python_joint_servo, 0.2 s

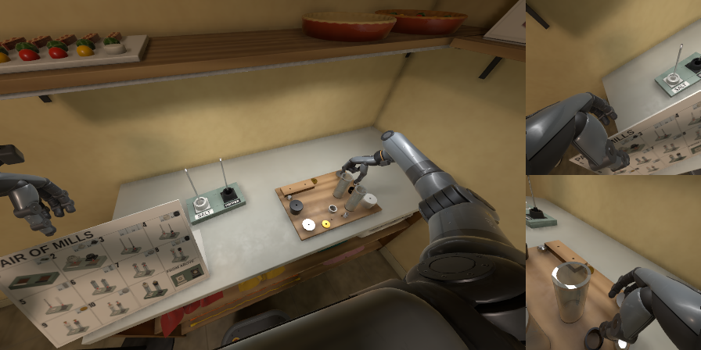R joints 27 61 -16 46 101 -69 -46, 541 -563 76, -14 26 -96, 94 33 -5, 28, tips 17 16 124, 26 76 125, 6 44 75, -13 40 66. L joints 57 115 -55 114 -79 72 -146, 433 355 337, -34 -9 -94, -90 -26 35, 59, tips 17 -9 124, 27 -85 125, 6 -85 125, -16 -85 121. Torso joints 774. Base. Head -16 47. Camera 127 -22 678, 66 -19 -73, -28 -96 0
right.servo_j([0.475, 1.072, -0.287, 0.811, 1.761, -1.200, -0.803])
right.gripper.move(0.028)
right.move_thumb(0.017, 0.016, 0.124)
right.move_index(0.026, 0.076, 0.125)
right.move_middle(0.006, 0.044, 0.075)
right.move_ring(-0.013, 0.040, 0.066)
left.servo_j([0.989, 2.008, -0.953, 1.986, -1.370, 1.252, -2.540])
left.gripper.move(0.059)
left.move_thumb(0.017, -0.009, 0.124)
left.move_index(0.027, -0.085, 0.125)
left.move_middle(0.006, -0.085, 0.125)
left.move_ring(-0.016, -0.085, 0.121)
torso.move(0.774)
base.move(0.000, 0.000, 0.000)
head.move(-0.280, 0.820)

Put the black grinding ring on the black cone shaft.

right.servo_j([0.433, 1.090, -0.255, 0.792, 1.784, -1.216, -0.861])
right.move_middle(0.006, 0.044, 0.074)
right.move_ring(-0.013, 0.041, 0.067)
left.servo_j([0.989, 2.005, -0.953, 1.983, -1.372, 1.253, -2.540])
left.gripper.move(0.060)
